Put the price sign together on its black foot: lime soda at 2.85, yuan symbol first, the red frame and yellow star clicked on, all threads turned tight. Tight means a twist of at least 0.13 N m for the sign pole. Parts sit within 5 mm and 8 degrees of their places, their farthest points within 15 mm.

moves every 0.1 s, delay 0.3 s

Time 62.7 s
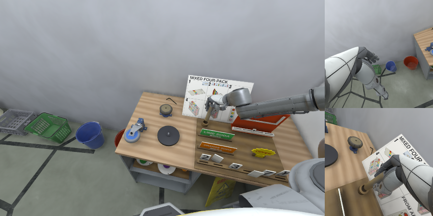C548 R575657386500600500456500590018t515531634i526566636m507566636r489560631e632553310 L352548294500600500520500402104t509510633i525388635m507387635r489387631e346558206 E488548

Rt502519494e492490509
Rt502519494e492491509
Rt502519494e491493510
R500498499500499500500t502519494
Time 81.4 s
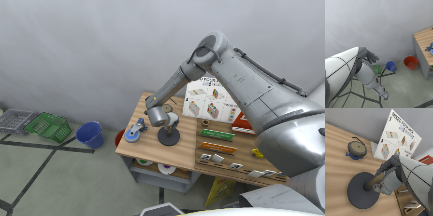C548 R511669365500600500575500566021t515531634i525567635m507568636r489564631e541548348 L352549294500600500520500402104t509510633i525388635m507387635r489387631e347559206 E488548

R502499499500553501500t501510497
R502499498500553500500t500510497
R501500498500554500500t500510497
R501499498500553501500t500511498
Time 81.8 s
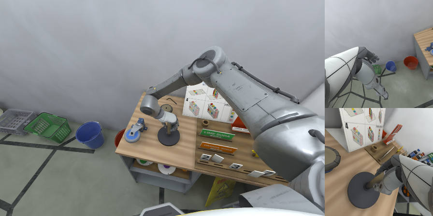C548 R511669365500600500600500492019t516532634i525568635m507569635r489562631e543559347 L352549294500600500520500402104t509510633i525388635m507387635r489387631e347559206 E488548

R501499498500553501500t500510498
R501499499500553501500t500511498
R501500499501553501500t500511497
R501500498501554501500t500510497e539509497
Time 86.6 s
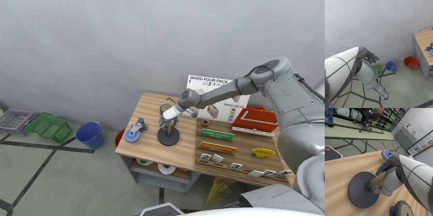C548 R511669365500600501407501464034t514526634i525576636m507576636r489576631e591564340 L352549294500600500520500402104t509510633i525388635m507387635r489387631e346559206 E488548

R500499499499446499500
R500498500500445499500
R500498499500445499500
R500498499500446499500
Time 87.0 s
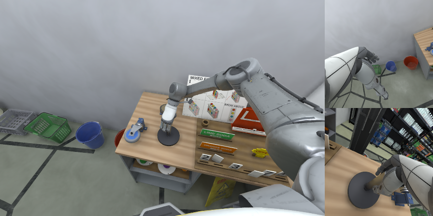C548 R511669364499600501462501408034t514526634i525576636m507576636r489576631e573568345 L352549294500600500520500402104t509510633i525388635m507387635r489387631e347559206 E488548

R500498499500446499500
R500499499500445499500
R500499499500445499500
R500498499501445499500e470478499
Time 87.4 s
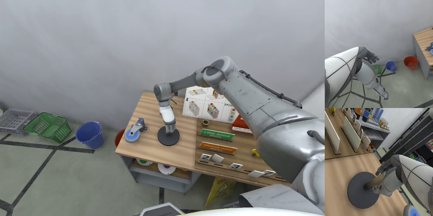C548 R512669365498600500540501409034t514526634i525576636m507576636r489576631e553567347 L352549294500600500520500402104t509510633i525388635m507387635r489387631e347559206 E488548

R500498498501445499500e477478499
R500499499500445499500e486482499
R500499499500446499500
R500499499500446499500e496484500
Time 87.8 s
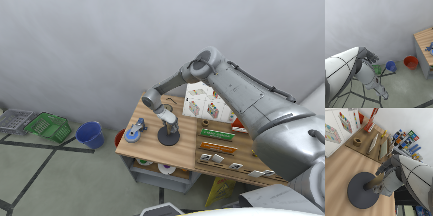C548 R512669365499600500594501467034t514526634i525576636m507576636r489576631e541559347 L352549294500600500520500402104t509510633i525388635m507387635r489387631e347559206 E488548

R500499499500445500500e502483501
R500499498500451500500e510489502
R500498498501463500500
R500499498501476500500
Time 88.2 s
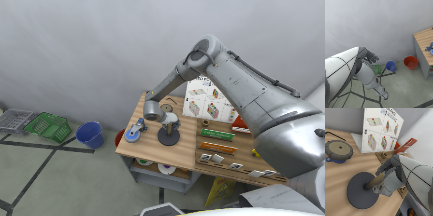C548 R512669365500600499589500546034t514526634i525576636m507576636r489576631e538550347 L352549294500600500520500402104t509510633i525388635m507387635r489387631e347559206 E488548

R500499499
R500499499500498500500
hold
hold
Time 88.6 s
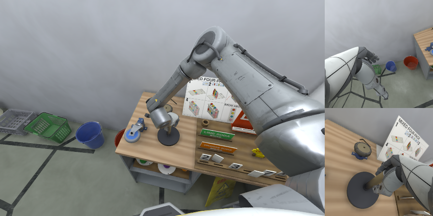C548 R511669365500600500557500582034t514526634i525576636m507576636r489576631e540545348 L352549294500600500520500402104t509510633i525388635m507387635r489387631e347559206 E488548

Rt501504500i500496500m500496500r500496500
R501500500t501506500i500494500m500494500r500495500
Ri500494500r500495500
Rt501504500i500494500m500494500r500495500
Rt500499500i500494500m500494500r500495500
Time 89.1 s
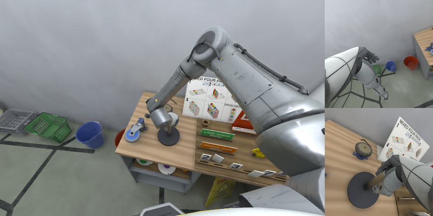C548 R511669365500600500557500582032t515526634i525575636m507575636r489576631e540545348 L352549294500600500520500402104t509510633i525388635m507387635r489387631e347559206 E488548

R501499499500502500500i500496500m500494500r500495500
R501499499500511500500t500504499i499497499m500499499r500494500
R501500499500523500500t501510498i499495498m500498498
R500500499500537500500t501514496i499494497m500497497
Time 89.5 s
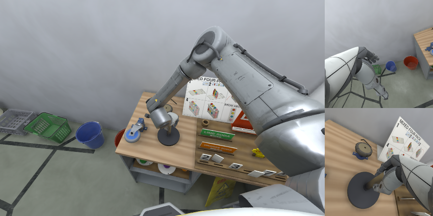C548 R511669365500600500557500582022t515530634i525568636m507568636r489569631e540545348 L352549294500600500520500402104t509510633i525388635m507387635r489387631e347559206 E488548

R501499499500548501500t501512497
R501499499500553501500t501512497i499492498m499494498r500498500
R501499499500555500500t500511498
R501499499500554500500t500511498
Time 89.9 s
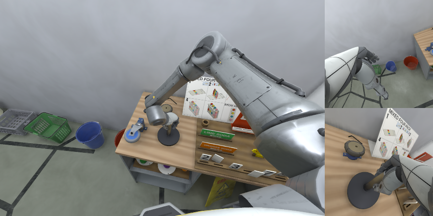C548 R511669365500600500581500559020t515531634i525567636m507568636r489563631e540550348 L352549294500600500520500402104t509510633i525388635m507387635r489387631e347559206 E488548

R501499499500553501500t500511497m500494498
R501500499500553501500t500511497
R501500499500554501500t500511497
R501500499500553501500t500511497
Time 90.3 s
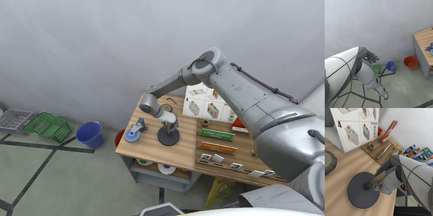C548 R511669365500600500598500482019t516532634i525568636m506568636r489561631e543561347 L352549294500600500520500402104t509510633i525388635m507387635r489387631e347559206 E488548

R501500499500553501500t500510497i498491497
R501500498500554501500t500511497
R501500498500554501500t500511497
R501499499500553501500t500511497m500495498
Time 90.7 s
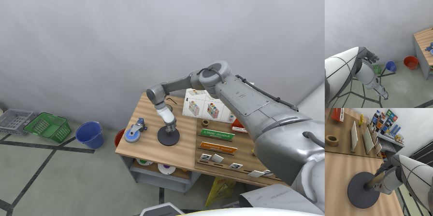C548 R511669365500600500555500416019t516532634i526568636m506568636r489561631e551571346 L352549294500600500520500402104t509510633i525388635m507387635r489387631e347559206 E488548

R501499499501553501500t500512497
R500499499501554501500t500512497e552499489
R500499499500554501500t500512497m500496499
R501500500500554501500t499512497i499492498
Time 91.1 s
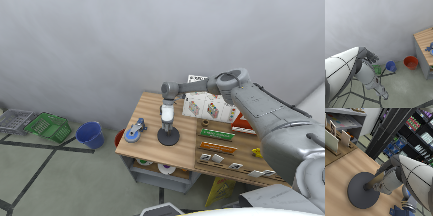C548 R511669365500600500477500403019t515532634i525567636m506568636r489561631e569576344 L352549294500600500520500402104t509510633i525388635m507387635r489387631e346559206 E488548

R501500500501554502500t499512497
R501499500501554501500t499512497
R500500499500553501500t499512497
R499501499500549501500t499512496
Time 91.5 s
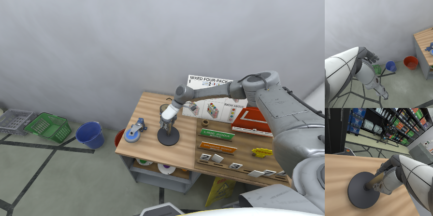C548 R510669365501600500413501450019t515531634i525567636m506567636r489561631e590575339 L352549294500600500520500402104t509510633i525388635m507387635r489387631e346559206 E488548

R498500498500545502500t499513497e461447524
R498500499501545502500t499513497i499494498m500497499e452457522
R499500501501550500500t499515496i499496498m500498499e465481513
R502501501501553498500t500516496i499498499e485512504
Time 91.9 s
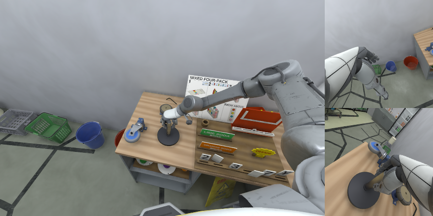C548 R510669365501600500404501526019t515531634i525566636m506567636r489561631e595562339 L352548294500600500520500402104t509510633i525388635m507387635r489387631e346559207 E488548

R503503499500554498500t500516495e497536498
R503503499500554498500t499515496e494543497
R503503499500554498500t499514496i499495499
R502503499500548498500t499512497i499494498m500496499e473528502
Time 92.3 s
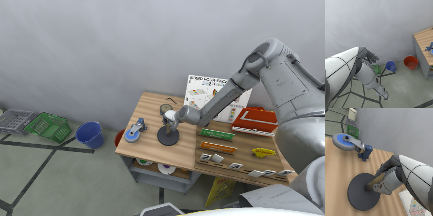C548 R510669365498600500446499584019t515530634i525564635m506566635r489561631e584553345 L352549294500600500520500402104t509510633i525388635m507387635r489387631e347559206 E488548

R500502498500537499500t499512497i499492498
R500501498501523499500t498512497i499491497m500498499
R500501498501510499500t498512497
Rt498512497m500497499
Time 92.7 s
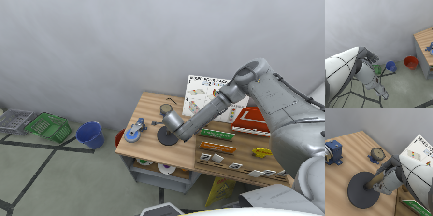C548 R511669365500600499521501598019t515531634i525568636m506567635r489561631e578568344 L352549294500600500520500402104t509510633i525388635m507387635r489387631e346558207 E488548

R501500499t498512497i498492498
Rt498512497
R501501499499501500500t499506499i499496499m500498500
Rt500500499i500500499m500500499
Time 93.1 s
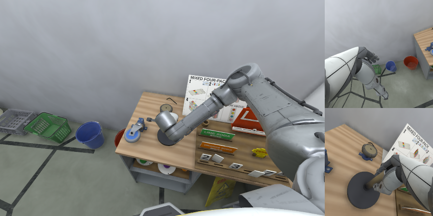C548 R511670365500600500541500591019t515532634i526567636m507567635r489561631e575571344 L352548294500600500520500402104t509510633i525388635m507387635r489387631e347558206 E488548

Rt500499500i500501500m500501500r500501500
hold
R500500500t500499500i500501500m500501500r500502500
R500499500t500499500m500502500r500502500
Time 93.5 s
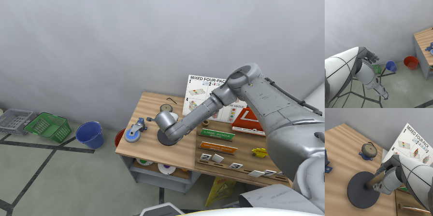C548 R511670365500600500542500591020t515531634i526568636m507568636r489561631e575571344 L352549294500600500520500402104t509510633i525388635m507387635r489387631e347558206 E488548

R500496499t499495500i500505500m500505500r500506500e497494502
R501490499t499492500i499509500m500509500r500511500
R501483499t499492500i499509500m500509500r500511500
R501478499t499496500r500512500
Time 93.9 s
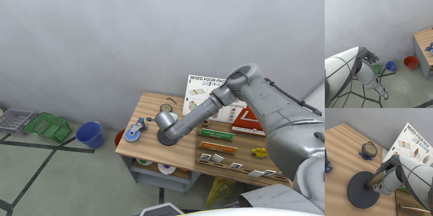C548 R511670365500600499542500591023t515530634i526570636m507569636r489563631e575572344 L352548294500600500520500402104t509510633i525388635m507387635r489387631e346558206 E488548

R501469499r500508500
R501460500e506473503
R502461499e505470503
R501469499
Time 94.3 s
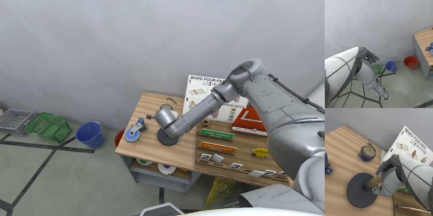C548 R511664365500600499542500591040t514522634i525579636m507579636r489575631e576567345 L352549294500600500520500402104t509510633i525388635m507387635r489387631e347559206 E488548

R501480499
R501491500
hold
hold
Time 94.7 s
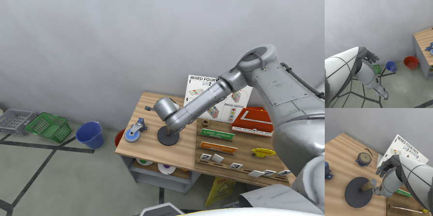C548 R511648365500600500542500591041t514522634i525579636m507579636r489580631e578556346 L352549294500600500520500402104t509510633i525388635m507387635r489387631e347559206 E488548

hold
B500500499
B500500492
B499500478
B498499461
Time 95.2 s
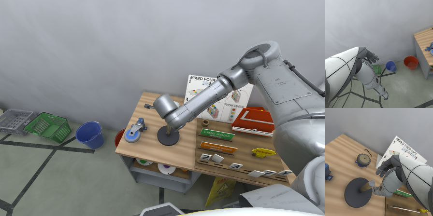C548 R511646365500600499542500591041t514522634i525579636m507579636r489580631e579555346 L352548294500600500520500402104t509510633i525388635m507387635r489387631e347558206 E488548

B497499448
B496499438
B496499433
B496499431
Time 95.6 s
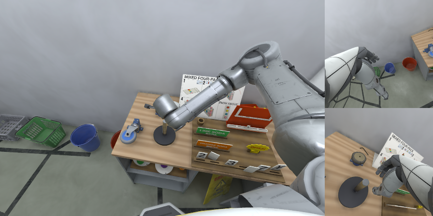C548 R511646365501600499542500591041t514522634i525579636m507579636r489580631e579555346 L352549294500600500520500402104t509510633i525388635m507387635r489387631e347559207 E488548

B497499433
B497499439
B497500450
R501499499 B498500463
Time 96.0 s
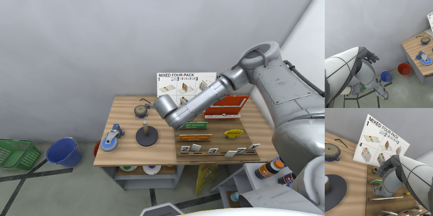C548 R511646365500600499542501591041t514522634i525579636m507579636r489580631e578555346 L352548294500600500520500402104t509510633i525388635m507387635r489387631e346558206 E488548

B499500479
hold
hold
hold
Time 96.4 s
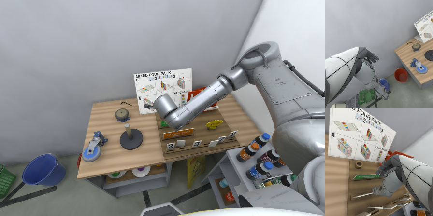C548 R510646365500600499542501591041t514522634i525579636m507579636r489580631e578555346 L352548294500600500520500402104t509510633i525388635m507387635r489387631e346558206 E488548

hold
hold
R510497506500498500500
R518494514500495500500
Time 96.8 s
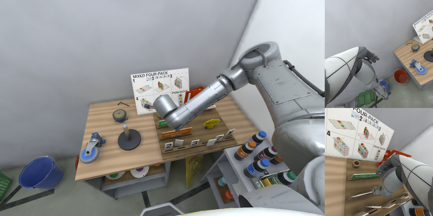C548 R511646365500600499542500591041t514522634i525579636m507579636r489580631e579555346 L352549294500600500520500402104t509510633i525388635m507387635r489387631e347559206 E488548

R526490523500492501500
R532488528500490501500e535481490
R536487531501489500500e535479487
R538487533501489500500e533481485
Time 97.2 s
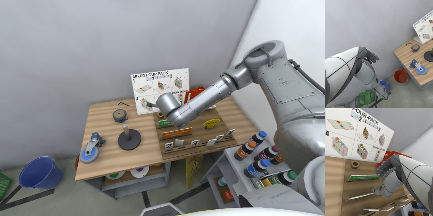C548 R514645368501600499539500592041t514522634i525579636m507579636r489580631e583553345 L352549294500600500520500402104t509510633i525388635m507387635r489387631e347558206 E488548

R538487534500489501500e533484483
R537487533500488501500e530484483
R538486533501488501500
R538486534501489500500
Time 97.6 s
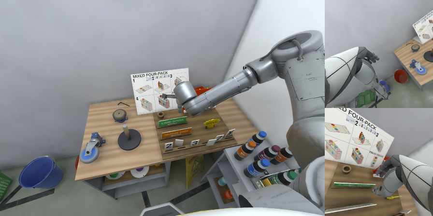C548 R528640381501600499524500597041t514522634i525579636m507579636r489580631e598544339 L352548294500600500520500402104t509510633i525388635m507387635r489387631e346559206 E488548

R538487533501489500500
R537487533501489501500e513489489
R538487533501489501500e508488492
R537487533501489500500
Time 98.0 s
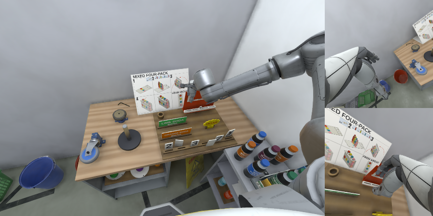C548 R544635396500600499506501600041t514522634i525579636m507579636r489580631e609539332 L352549294500600500520500402104t509510633i525388635m507387635r489387631e346559206 E488548

R535493530501489500500
R530501526501491500500
R519510516500495500500
R508514507500498500500
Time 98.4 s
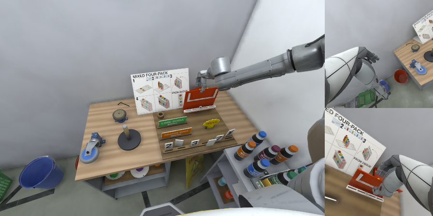C548 R560630411500600500489500599041t514522634i525579636m507579636r489580631e614533328 L352548294500600500520500402104t509510633i525388635m507387635r489387631e346559206 E488548

R502510501
R500503498501500500500
hold
R501499498
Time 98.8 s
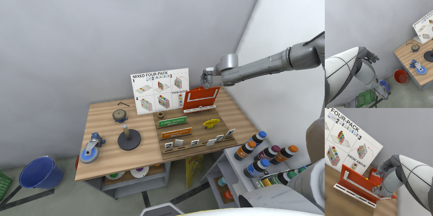C548 R569633419500600500479500598041t514522634i525579636m507579636r489580631e612535329 L352548294500600500520500402104t509510633i525388635m507387635r489387631e346559206 E488548

hold
hold
hold
R499506500t501504500i500495500m500496500r500496500
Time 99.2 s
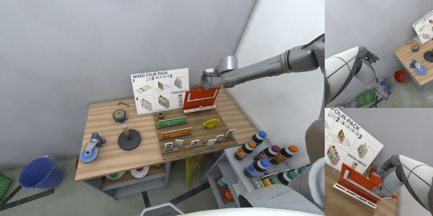C548 R569634419500600500479500598041t514522634i525579636m507579636r489580631e613536329 L352548294500600500520500402104t509510633i525388635m507387635r489387631e346559206 E488548

R499512500t501506500i500494500m500494500r500495500
R500514499i500494500r500495500
R500514499t501504500i500494499m500494499r500495500
R500514499500500500500t501503501i500494500m500494500r500495500
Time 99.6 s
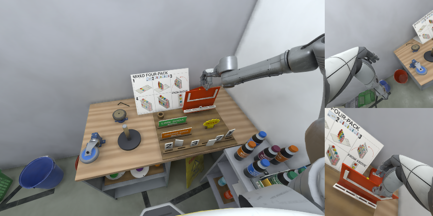C548 R568635419500600500479500598040t514522634i525579636m507579636r489580631e612537329 L352549294500600500520500402104t509510633i525388635m507387635r489387631e346559206 E488548

R501514498t501503500i500494500r500495500
R501513498t501504500i500496500m500495500r500495500
R501511499t501505500i500494500m500494500r500495500
R501507499500500500500i500494500m500494500r500495500
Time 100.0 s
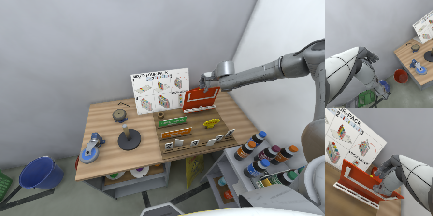C548 R568642419500600500479500598026t515528634i525571635m507571635r489573631e612542330 L352548294500600500520500402104t509510633i525388635m507387635r489387631e346559206 E488548

Rt501504500m500495500r500495500
Rt501505500i500494500m500494500r500495500
Rt501505500i500494500m500494500r500494500
Rt501505500i500494500m500494500r500494500
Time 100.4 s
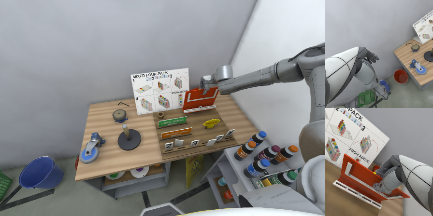C548 R568647419500600500479500598014t516533634i525564636m507564636r489567632e611546331 L352548294500600500520500402104t509510633i525388635m507387635r489387631e346559206 E488548

Rt501505500m500496500r500494500
Rt500501499i499498499m500499499r500495500
Rt502517494i497490496m499495497r500493500
Rt504533484i495481491m499490494
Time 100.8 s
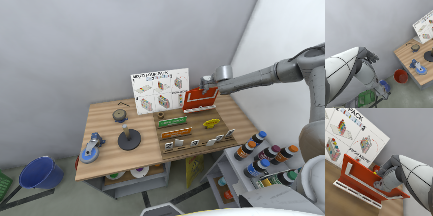C548 R568647419500600500479500598003t517538635i525557636m507558636r489560632e611546331 L352548294500600500520500402104t509510633i525388635m507387635r489387631e346559206 E488548

Rt506544475i495475487m499487493r500493496
Rt506542475r500492496
R500498499t506543476i493476487
R500494499t505542476i494474486r500494497
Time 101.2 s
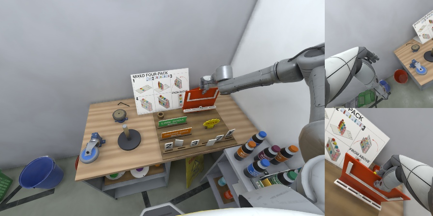C548 R568647419500600500479500598000t517540634i525556636m506555635r489554632e611546331 L352549294500600500520500402104t509510633i525388635m507387635r489387631e346559206 E488548

R501489499t505541477r500494497e496488502
R501485499t505542476e496486502
R501482499t505542476
R501476498t505542476
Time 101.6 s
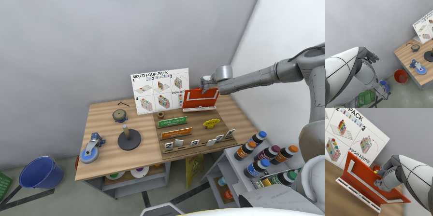C548 R568646419500600500479500598000t517541634i524556636m507555635r489553632e611546330 L352548294500600500520500402104t509510633i525388635m507387635r489387631e346559206 E488548

R500472498t505542476
R500474498t505542476
R501480499t505542476m499489494
R501489499t505542476
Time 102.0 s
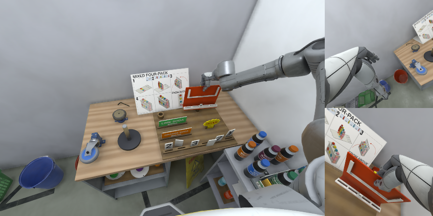C548 R568639419500600500479500598000t517541634i525556636m507555635r488553631e612539330 L352548294500600500520500402104t509510633i525388635m507387635r489387631e346559206 E488548

Rt505542476
Rt505542476
Rt505542476
Rt505542476
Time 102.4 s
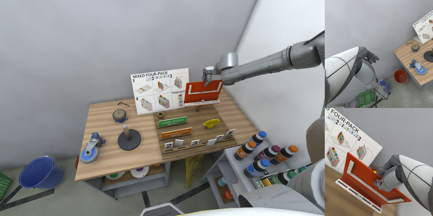C548 R568631419500600500479500598000t517541634i525556636m507555635r488553631e612533329 L352548294500600500520500402104t509510633i525388635m507387635r489387631e346559206 E488548

Rt504542476
Rt504542476
R500498498t504542476
R501498498t504542477
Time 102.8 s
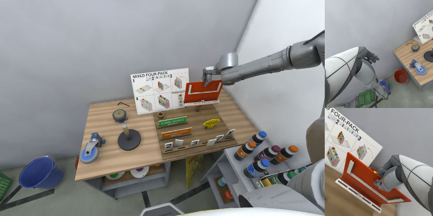C548 R568631419500600500479500598000t517541634i525556636m507555635r488553631e612533329 L352548294500600500520500402104t509510633i525388635m507387635r489387631e346559206 E488548

R501498498t504542477r501493497
Rt504542477
Rt504541477
R495497496t504541477
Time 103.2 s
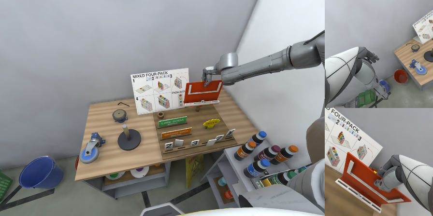C548 R568631419500600500479500598000t517541634i525556636m507555635r488553631e612533329 L352548294500600500520500402104t509510633i525388635m507387635r489387631e346559206 E488548

R485494493500499500500t504541477m499490495
R474492489500498500500t504541477e493495504
R464490485500498500500t504541477e490494506
R456487482500497501500t504541477e489495507
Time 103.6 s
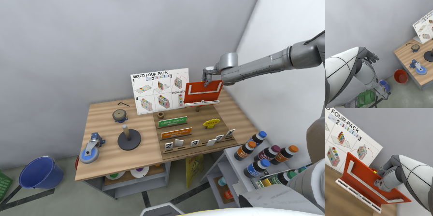C548 R567631418500600500479500598000t517541634i525556636m507555635r489553632e612533329 L352548294500600500520500402104t509510633i525388635m507387635r489387631e346559206 E488548

R453486481500497501500t504541477e487496508
R453487481500497500500t504541477e484497510
R453488481500497500500t504541477e481495511
R454487481500497501500t504541477e480494511
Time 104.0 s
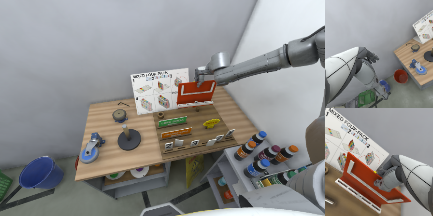C548 R553627413499600500476500597000t517541634i525556636m506555635r489553632e610531330 L352548294500600500520500402104t509510633i525388635m507387635r489387631e346559206 E488548

R454487481500497501500t503541477e477495512
R454487481500497501500t503541477r500493496e476495512
R453487481499496501500t503541477e474495512 L501499498
R454487481t503541477e472495512
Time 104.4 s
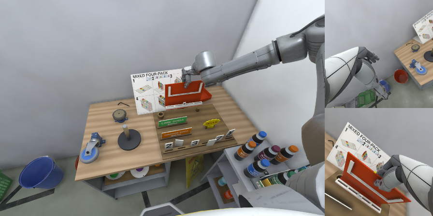C548 R532622406499600500472499596000t517541634i525556636m506555635r489553632e603529334 L352548294500600500520500402104t509510633i525388635m507387635r489387631e346559206 E488548

R454487481500497500500t503541477e469495512
R454487481500497500500t503541477e468495511
R454487481500497501500t503541477e466494510
R454487481500497501500t503541477e465494509
